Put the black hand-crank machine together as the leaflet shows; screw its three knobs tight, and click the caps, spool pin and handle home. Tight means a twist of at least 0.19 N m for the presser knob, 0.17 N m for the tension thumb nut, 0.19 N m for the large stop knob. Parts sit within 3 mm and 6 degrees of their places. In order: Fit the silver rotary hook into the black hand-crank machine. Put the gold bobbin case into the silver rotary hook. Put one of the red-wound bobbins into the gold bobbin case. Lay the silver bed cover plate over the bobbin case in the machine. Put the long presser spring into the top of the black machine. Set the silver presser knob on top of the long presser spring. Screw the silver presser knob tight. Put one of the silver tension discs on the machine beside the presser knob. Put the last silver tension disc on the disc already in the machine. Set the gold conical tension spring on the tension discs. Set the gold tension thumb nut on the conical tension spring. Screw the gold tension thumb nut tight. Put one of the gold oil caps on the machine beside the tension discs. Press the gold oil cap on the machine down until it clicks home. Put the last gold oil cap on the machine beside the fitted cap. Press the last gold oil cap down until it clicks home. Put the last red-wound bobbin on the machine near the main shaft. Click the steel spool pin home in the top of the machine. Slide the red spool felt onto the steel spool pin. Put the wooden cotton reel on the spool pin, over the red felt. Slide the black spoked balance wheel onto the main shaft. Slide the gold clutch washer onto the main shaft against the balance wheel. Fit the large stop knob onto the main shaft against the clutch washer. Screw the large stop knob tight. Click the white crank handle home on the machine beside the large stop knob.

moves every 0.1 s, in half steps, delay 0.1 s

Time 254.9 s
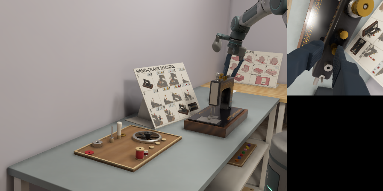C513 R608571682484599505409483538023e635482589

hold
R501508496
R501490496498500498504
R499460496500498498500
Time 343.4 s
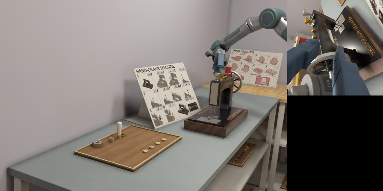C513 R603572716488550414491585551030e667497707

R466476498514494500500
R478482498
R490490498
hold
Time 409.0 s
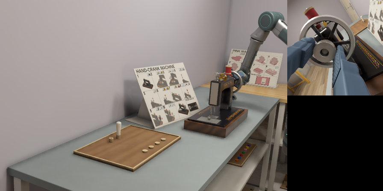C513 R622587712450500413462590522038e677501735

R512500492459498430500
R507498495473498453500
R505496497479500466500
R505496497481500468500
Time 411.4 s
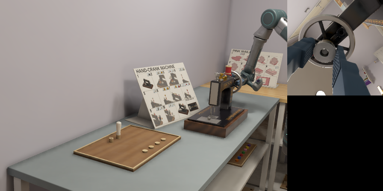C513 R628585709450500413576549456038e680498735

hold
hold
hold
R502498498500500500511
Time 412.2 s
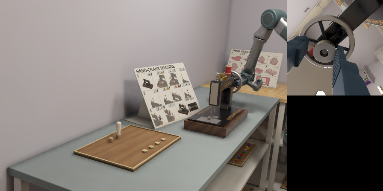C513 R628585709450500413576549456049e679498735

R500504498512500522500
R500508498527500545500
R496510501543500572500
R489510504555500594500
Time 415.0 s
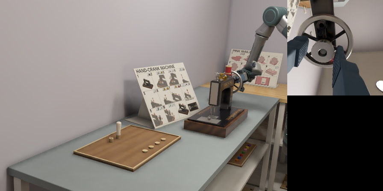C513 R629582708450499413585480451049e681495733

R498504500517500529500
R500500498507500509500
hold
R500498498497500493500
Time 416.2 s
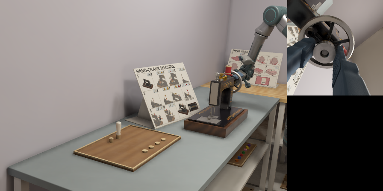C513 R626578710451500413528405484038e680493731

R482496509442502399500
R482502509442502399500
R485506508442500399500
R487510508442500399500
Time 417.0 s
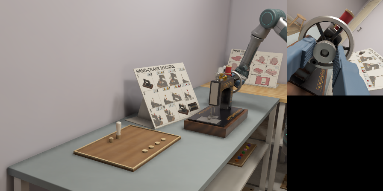C513 R620581713451499413417469547037e677498733

R502518498442500397500
R505518497442498399500
R509516493442498399500
R512514492442498399500
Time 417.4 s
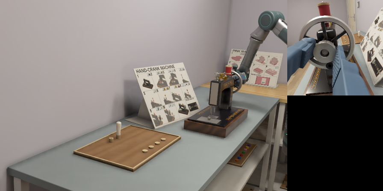C513 R621585712450499414430560540037e676501735

R514510490442498397500
R516508490442496399500
R518504489442496399500
R518500489442498399500
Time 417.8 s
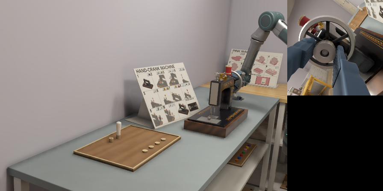C513 R624587711450500413493600504037e677501735

R518494489440498399500
R516492490440498399500
R514488490442498399500
R512486492446498408500
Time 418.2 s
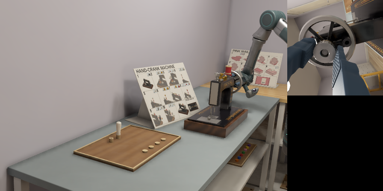C513 R627586709450500413560572465037e679499735

R507490495467498444500
hold
R502498498
R502498498500500500500
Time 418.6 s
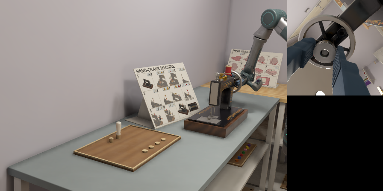C513 R627585708450500413576549456037e679498734

hold
hold
R502498498500500500512
hold
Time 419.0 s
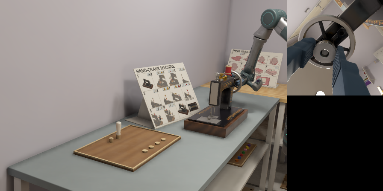C513 R627585708450500413576549456037e679498734

hold
hold
hold
hold
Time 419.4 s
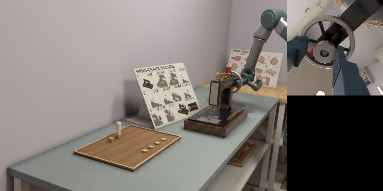C513 R627585708450500413576549456049e679498734

R502500498506500511500
R503506496517500529500
R498510500533500556500
R491512503549500583500
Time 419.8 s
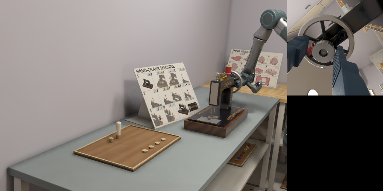C513 R627586708450500413563569464049e679499735

R487510508559500599500
R482506509562502604500
R482502509562502604500
R482496509562500604500
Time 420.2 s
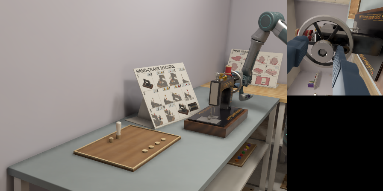C513 R624588711450500413497600501049e677502736

R482490509561500606500
R483486507561502606500
R487482506561502606500
R491476505561502606500
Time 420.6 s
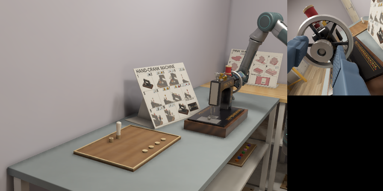C513 R620586713451500413430560539049e676501735

R495474503561502606500
R498474500561502606500
R503474496562502604500
R507476493562500604500
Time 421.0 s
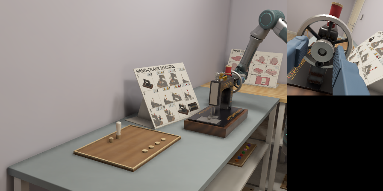C513 R619581713450500413416476548049e677498733

R512478492561500606500
R516480490560500605500
R520484489560500605500
R520488487561500606500
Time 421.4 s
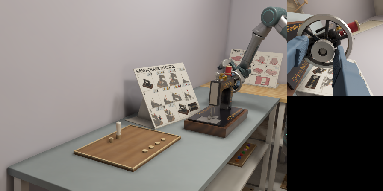C513 R621578712450500413454415527049e678495731

R523494486561500606500
R523498486562500604500
R520504487562500604500
R518508487561500606500
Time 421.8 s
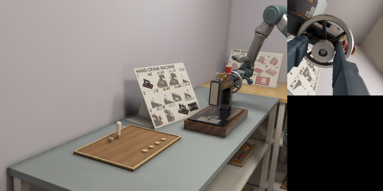C513 R626578709450500414536409479049e681492731

R516512488561498606500
R516516490562500604500
R509516493556500592500
R502514498543500572500
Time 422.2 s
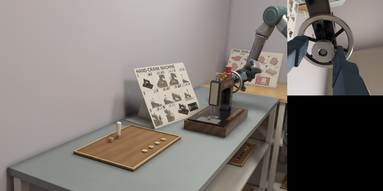C513 R629581708450500414583472452049e681494732

R498508500527498545484
R498502500
R500498498503500505500
hold
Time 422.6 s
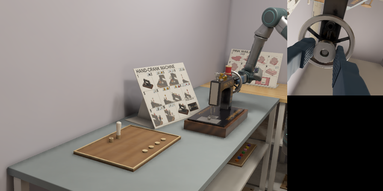C513 R628582708451500413587495451037e680496733

R500496498494500489500
R500492498483500469500
R498488500469500444500
R496484501455500419500
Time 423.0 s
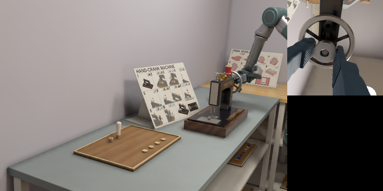C513 R628581708451500413583471453037e681495732

R491484503445500406500
R489484504441500401500
R487488506442502399500
R485490508440502399500
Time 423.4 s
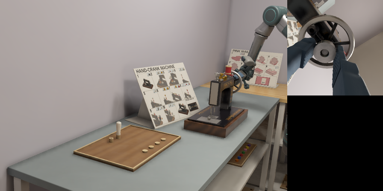C513 R626578709451500413538410479037e680493731

R485494508442502399500
R485498508442500399500
R485502508442500399500
R485506506444500399500
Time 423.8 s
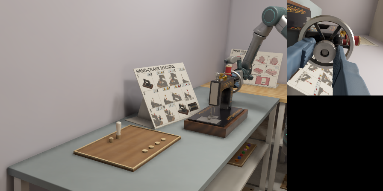C513 R622578711451499413466408520037e679495732

R487510506444502399500
R489514504444500399500
R491516503444500399500
R496516501444500399500
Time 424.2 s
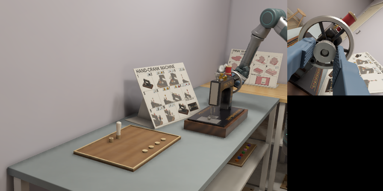C513 R620581712451499413418468547037e677498733

R498518498444500399500
R503518496442500399500
R507516495442498399500
R509514493442498399500
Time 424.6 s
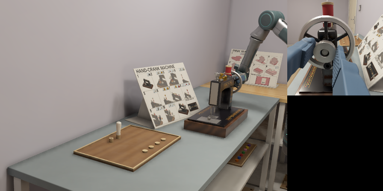C513 R620585712450499413425550543037e676500734

R512512492442498399500
R514510490442498399500
R516506488442498399500
R516502488442498399500
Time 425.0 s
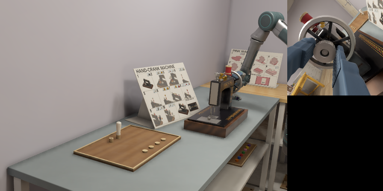C513 R623587711450499413482598510037e677501735

R516498488442498399500
R516494488442498399500
R516490490442498399500
R514486490442498399500
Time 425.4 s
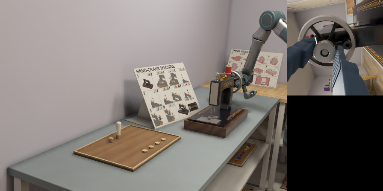C513 R626586709450500414552580470037e678499735

R509488493454498421500
R505492495476498460500
hold
hold
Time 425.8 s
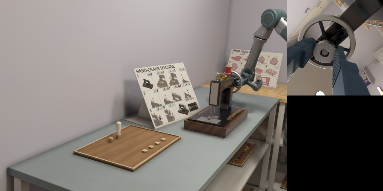C513 R627585708450500413576549456037e679498734

hold
R502498498500500500500
hold
hold
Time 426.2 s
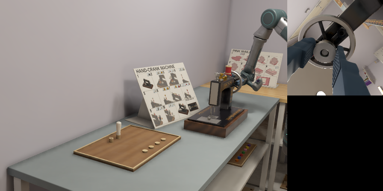C513 R627585708450500413576548456037e679498734

hold
hold
hold
hold
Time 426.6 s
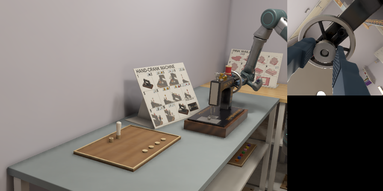C513 R627585708450500413576548456037e679498734

hold
R502498498500500500512
hold
hold
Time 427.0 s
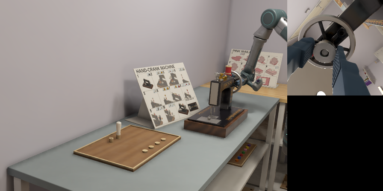C513 R627585708450500413576548456049e679498734

hold
R500500498503498505500
R503504496514500523500
R500508498527500545500
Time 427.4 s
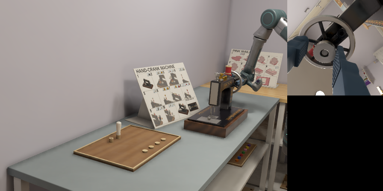C513 R627586708450500413573555458049e679498734

R496512501542500574500
R487512506555500594500
R483508507560502603500
R482502509562502604500
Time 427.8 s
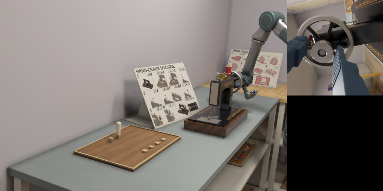C513 R625588709450499413523596486049e677501736

R482498509564502604500
R482492509563500606500
R483488507561500606500
R485484508562502604500
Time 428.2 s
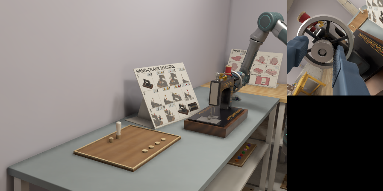C513 R621587712451500413449582528049e675502735

R489480506562502604500
R493476503561502606500
R498474502560500605500
R502472498560500605500
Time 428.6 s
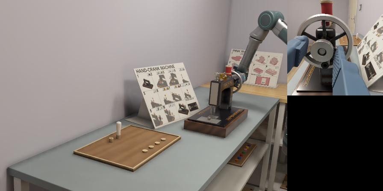C513 R619584713450500413415518549049e676500734

R507474495561500606500
R509476493561502606500
R513478492561502606500
R518482489560500605500
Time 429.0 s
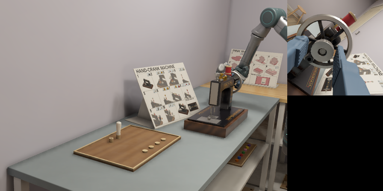C513 R620578712450500413441427534049e678495731

R520488487562500604500
R521492485562500604500
R523496486561500606500
R523502486561500606500
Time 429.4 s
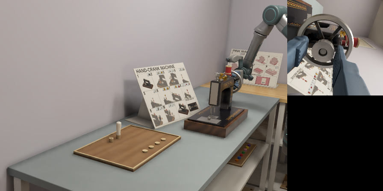C513 R624577710450500413511401494049e680493730

R520506487561500606500
R518510489562498604500
R514516490562498604500
R512518492559500599500
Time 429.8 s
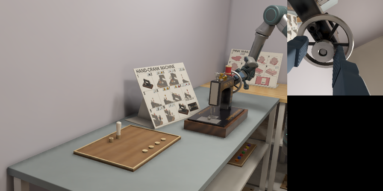C513 R628580708450500413573447458049e681493732

R505514495547500581500
R500510500533500556483
R498504500517500529500
R500500498507500509500
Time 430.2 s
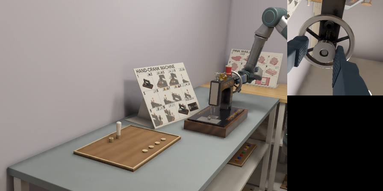C513 R628582708450499413587494450038e680496733

R500498498
R500496498497500493500
R500494498488500478500
R498490498475500455500
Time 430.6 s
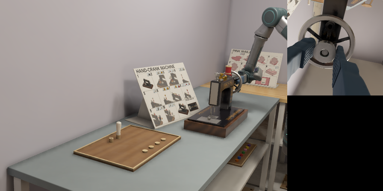C513 R628582708450500413586487451037e680495733

R496486499459500430500
R493482503446500410500
R489484504441500401500
R487486506440500399500
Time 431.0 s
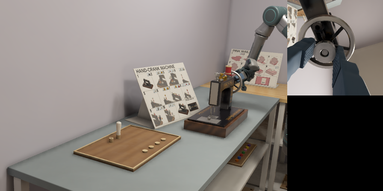C513 R627579708451500413559427466037e681493731

R485490506440500399500
R485492508442500399500
R483498507441500401500
R483502507442502399500
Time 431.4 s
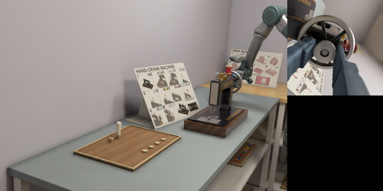C513 R623578710451500413492400505037e679494731

R485506508442502399500
R487508506442500399500
R489512504442500399500
R491514503442500397500
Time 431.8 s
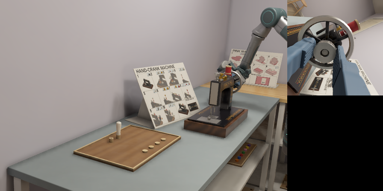C513 R621579712451499413436433538037e678496732

R494516501444500397500
R498518500444498399500
R501518496444498399500
R505516495442498399500
